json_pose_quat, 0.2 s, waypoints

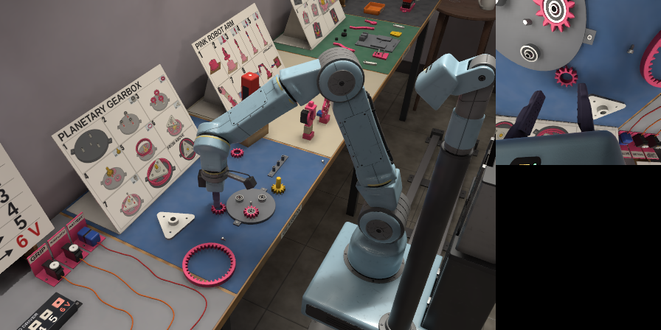R 454 182 54, 0 1 -100, -44 90 1, 54. Base. Camera -79 922 900, 40 -67 -62, -87 -50 -1
{"arm": {"position": [0.454, 0.182, 0.054], "rotation": [0.002, -0.227, 0.974, 0.003], "gripper": 0.054}, "base": [0.000, 0.000, 0.000]}

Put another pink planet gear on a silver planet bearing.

{"arm": {"position": [0.454, 0.182, 0.043]}}
